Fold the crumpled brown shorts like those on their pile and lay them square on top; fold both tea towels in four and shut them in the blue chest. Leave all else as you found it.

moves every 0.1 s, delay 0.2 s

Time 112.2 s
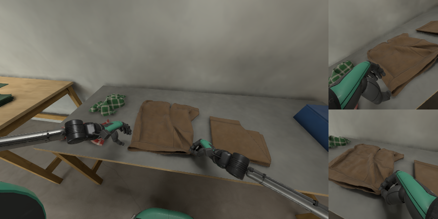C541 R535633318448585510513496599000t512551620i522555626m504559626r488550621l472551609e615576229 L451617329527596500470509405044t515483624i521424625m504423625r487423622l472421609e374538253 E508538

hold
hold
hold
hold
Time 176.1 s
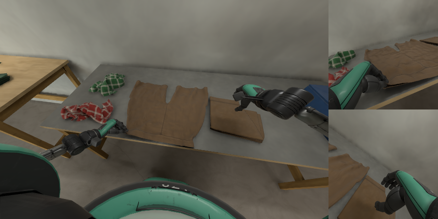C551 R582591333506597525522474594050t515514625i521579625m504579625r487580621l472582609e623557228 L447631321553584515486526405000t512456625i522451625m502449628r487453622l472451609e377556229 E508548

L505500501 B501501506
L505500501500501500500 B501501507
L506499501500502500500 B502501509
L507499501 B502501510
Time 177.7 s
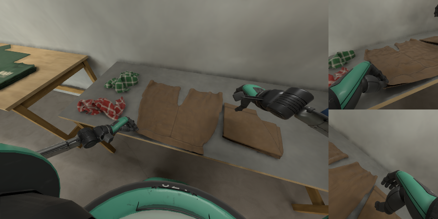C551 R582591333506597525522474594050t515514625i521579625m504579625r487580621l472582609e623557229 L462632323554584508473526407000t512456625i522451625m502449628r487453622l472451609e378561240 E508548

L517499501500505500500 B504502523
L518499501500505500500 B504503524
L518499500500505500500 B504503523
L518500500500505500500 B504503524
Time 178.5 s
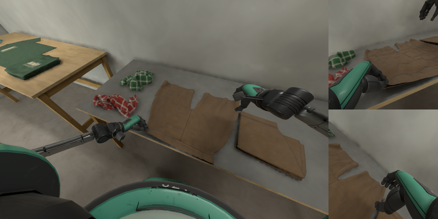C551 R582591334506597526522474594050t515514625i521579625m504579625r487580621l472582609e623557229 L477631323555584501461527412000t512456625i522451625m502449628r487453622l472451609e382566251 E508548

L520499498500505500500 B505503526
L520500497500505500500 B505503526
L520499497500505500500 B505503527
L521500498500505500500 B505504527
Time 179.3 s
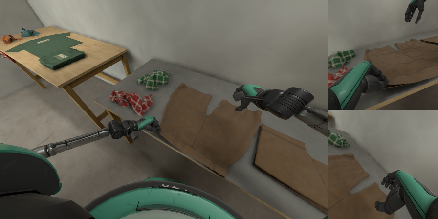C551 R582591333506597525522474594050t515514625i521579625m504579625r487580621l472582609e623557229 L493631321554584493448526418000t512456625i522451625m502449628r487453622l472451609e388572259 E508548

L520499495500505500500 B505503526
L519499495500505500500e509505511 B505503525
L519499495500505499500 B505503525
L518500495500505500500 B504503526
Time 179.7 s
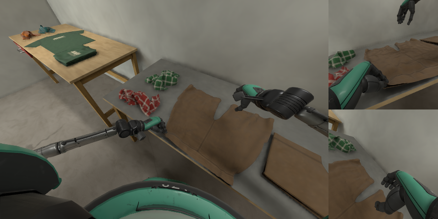C551 R582591333506597525522474594050t515514625i521579625m504579625r487580621l472582609e623557229 L502631319553584489442526423000t512456625i522451625m502449628r487453622l472451609e392575263 E508548

L518499494500505500500 B504503525
L517500493500505500500 B504503524
L517499494500504500500 B505503523
L516500494500504500500 B505503523
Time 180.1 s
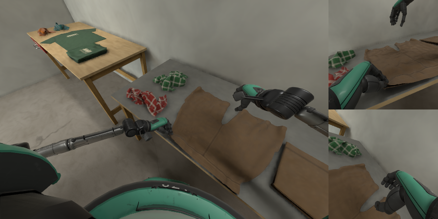C551 R582591333506597525522474594050t515514625i521579625m504579625r487580621l472582609e623557229 L509631316552584485437526427000t512456625i522451625m502449628r487453622l472451609e396578267 E508548

L516499494500504500500 B504503523
L515500494500505500500 B504503522
L514499493500504500500 B504502521
L514499494500504500500 B504502520
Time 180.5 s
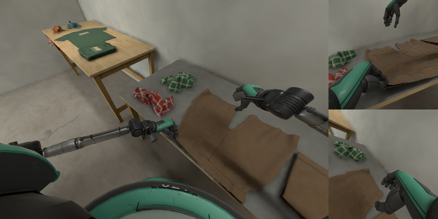C551 R582591333506597525522474594050t515514625i521579625m504579625r487580621l472582609e623557229 L516631313551584482432526431000t512456625i522451625m502449628r487453622l472451609e400580269 E508548

L514500494500504500500 B503502519
L513500494500504500500 B503503518
L511499494500503500500 B503502517
L510499494500503500500 B503502516
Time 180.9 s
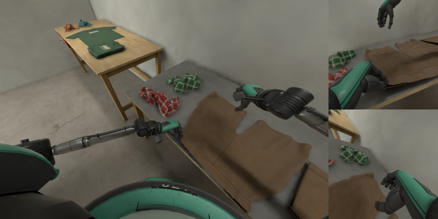C551 R582591333506597525522474594050t515514625i521579625m504579625r487580621l472582609e623557229 L522631311550584479428526435000t512456625i522451625m502449628r487453622l472451609e404582272 E508548

L510500494500503500500 B503502515
L509500495 B503502514
L508500496499502500500 B502501512
L507499496499502500500 B502501511
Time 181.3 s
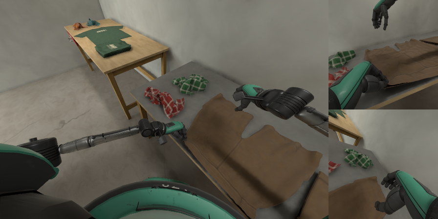C551 R582591333506597525522474594050t515514625i521579625m504579625r487580621l472582609e623557229 L526631308549584477426526439000t512456625i522451625m502449628r487453622l472451609e407583273 E508548

L507499496500502500500 B502501510
L506499496500502500500 B502501510
L505500497500502500500 B501501508
L504500497 B501501507
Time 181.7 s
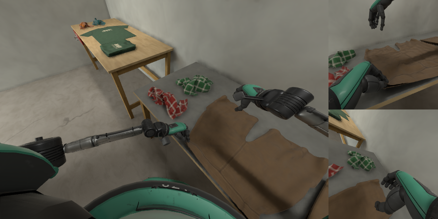C551 R582591333506597525522474594050t515514625i521579625m504579625r487580621l472582609e623557228 L529631307548584475424526440000t512456625i522451625m502449628r487453622l472451609e409584275 E508548

L503500497500501500500 B501501505
L502500498 B501501504
L502500499 B501500503
hold
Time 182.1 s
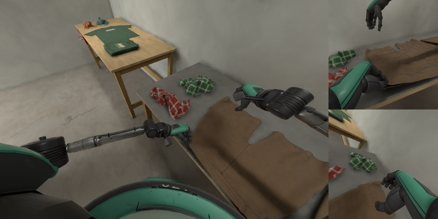C551 R582591333506597525522474594050t515514625i521579625m504579625r487580621l472582609e623557228 L531631306548584474423526442000t512456625i522451625m502449628r487453622l472451609e410584275 E508548

hold
hold
L500499500
hold
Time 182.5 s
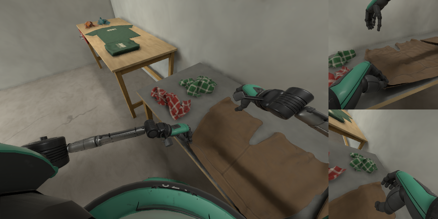C551 R582591333506597525522474594050t515514625i521579625m504579625r487580621l472582609e623557228 L531631305548584474423526442000t512456625i522451625m502449628r487453622l472451609e410585275 E508548

hold
hold
L500499500 E497500
E481498
E452496
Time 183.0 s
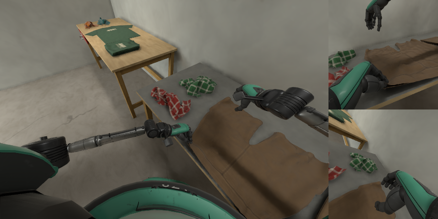C551 R582591333506597525522474594050t515514625i521579625m504579625r487580621l472582609e623557228 L531631305548584474423526442000t512456625i522451625m502449628r487453622l472451609e411585275 E508548

E417494
E388492
E374491
E379492
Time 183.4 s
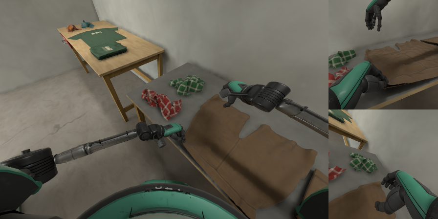C550 R559591348500597526502474597050t515514625i521579625m504579625r487580621l472582609e621558252 L515631310552584484436526428000t512456625i522451625m502449628r487453622l472451609e403585256 E496547

E401493
E437496
hold
hold
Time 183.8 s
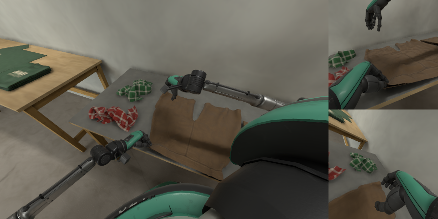C548 R499592361488597523458474587050t515514625i521579625m504579625r487580621l472582609e597558305 L477632308554584510476526406000t512456625i522451625m502449628r487453622l472451609e402586208 E469545

hold
hold
hold
hold
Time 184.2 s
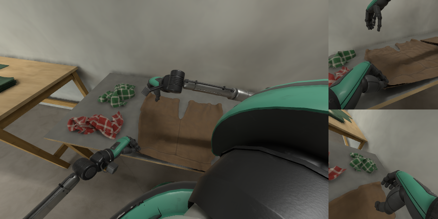C547 R489592361487597522452474584050t515514625i521579625m504579625r487580621l472582609e592559312 L471632306553584514483526405000t512456625i522451625m502449628r487453622l472451609e404586201 E465545

R498501507501498499500t500498500i500503500m500503500r500503500l500503500
R495502515502497497500t500497500
R491504524503495495500m500503500
R489506530504493494500
R488508533505492494500
R488510533505491493500
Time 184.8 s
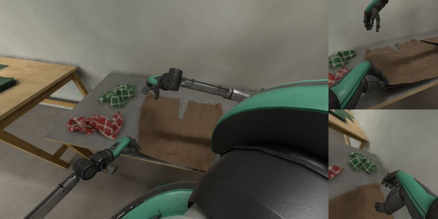C547 R487593368490596525446474580056t515512625i521582625m504582625r487582621l472585609e586563314 L471632306553584514483526405000t512456625i522451625m502449628r487453622l472451609e404586201 E465545

R489512533505491493500
R489514533506491493500
R489516531506491493500
R489518530506490492500
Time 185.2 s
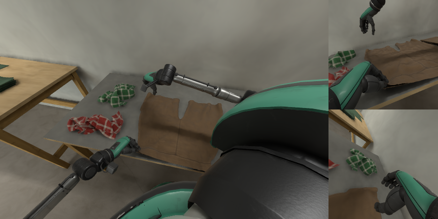C547 R482597381496595530434475571056t515511625i521582625m504582625r487582621l472585609e578566317 L471632306553584514483526405000t512456625i522451625m502449628r487453622l472451609e404586201 E465545

R490520529506490492500
R491522528507490492500
R492524526507489492500
R493527525507488491500
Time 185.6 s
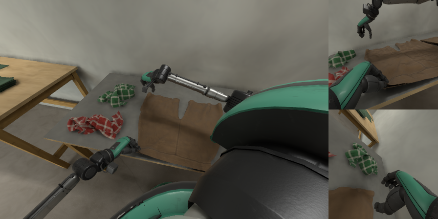C547 R478605394503593537422478559056t515511625i521582625m504582625r487582621l472585609e569569320 L471632306553584514483526405000t512456625i522451625m502449628r487453622l472451609e404586201 E465545

R494529522507488490500
R495531519507489491500
R497532516506491493500
R499534514504494496500
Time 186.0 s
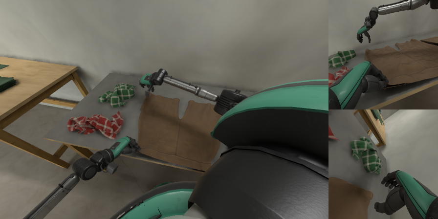C547 R476616404508588547411485544056t515511625i521582625m504582625r487582621l472585609e561570323 L471632306553584514483526405000t512456625i522451625m502449628r487453622l472451609e404586201 E465545

R499535511
R499535508
R500530505500500500500
R500521503
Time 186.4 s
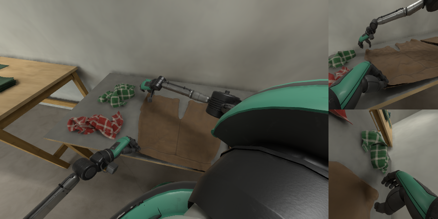C547 R475629410509585551408487537056t515511625i521582625m504582625r487582621l472585609e554573322 L471632306553584514483526405000t512456625i522451625m502449628r487453622l472451609e404586201 E465545

R500511501
R500504500
hold
hold
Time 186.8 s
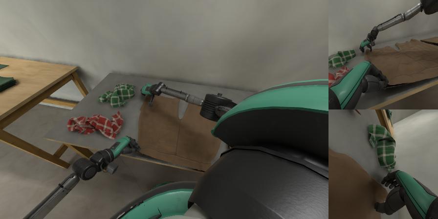C547 R475637411509585551408488536056t515511625i521582625m504582625r487582621l472585609e551574322 L471632306553584514483526405000t512456625i522451625m502449628r487453622l472451609e404586201 E465545

R500500500
R500501500t500503500i500497500m500497500r500497500l500498500
Rt500506500i500495500m500495500r500495500l500495500
Ri500495500m500495500
Ri500495500m500495500r500495500l500496500
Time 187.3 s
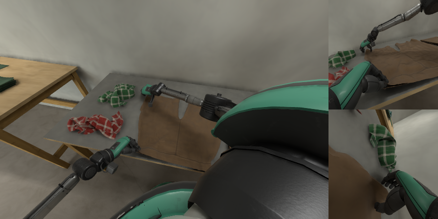C547 R475637411509585551408488537052t515513625i521580625m504580625r487580621l472583609e551574322 L471632306553584514483526405000t512456625i522451625m502449628r487453622l472451609e404586201 E465545

Rt500504500i500495500m500495500r500495500l500496500
Rt500504500i500495500m500495500r500495500l500495500
Rt500504500i500495500m500495500r500495500l500496500
Rt500505500i500495500m500495500r500495500l500495500
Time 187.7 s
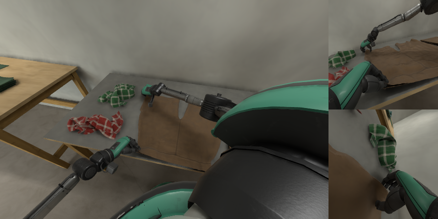C547 R475637411509585551408488537041t515518625i521573625m504574625r487574621l472577609e551574322 L471632306553584514483526405000t512456625i522451625m502449628r487453622l472451609e404586201 E465545

Rt500505500i500495500m500495500r500495500l500495500
Rt500505500i500495500m500495500r500495500l500495500
Rt500505500i500495500m500495500r500495500l500495500
Rt500506500i500495500m500495500r500495500l501495500
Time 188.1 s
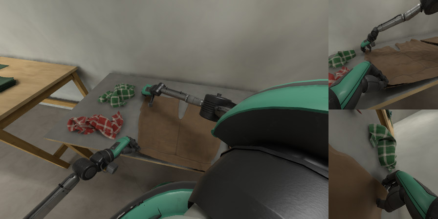C547 R475637411509585551408488537030t515523625i521567625m504567625r487568621l472571609e551574322 L471632306553584514483526405000t512456625i522451625m502449628r487453622l472451609e404586201 E465545

Rt500506500i500495500m500495500r500495500l501495500
Rt500506500i500495500m500495500r500495500l500495500
Rt500505500i500495500m500495500r500495500l500495500
Rt500506500i500495500m500495500r500495500l500495500
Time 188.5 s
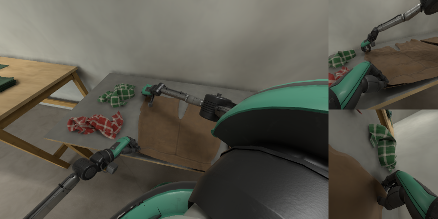C547 R475637411509585551408488537017t515530625i521561625m504561625r487562621l473565609e551574322 L471632306553584514483526405000t512456625i522451625m502449628r487453622l472451609e404586201 E465545

Rt500506500i500495500m500495500r500495500l500494500
Rt500506500i500495500m500495500r500495500l500495500
Rt500506500i500494500m500495500r500495500l500494500
Rt500507500i500494500m500495500r500495500l500494500
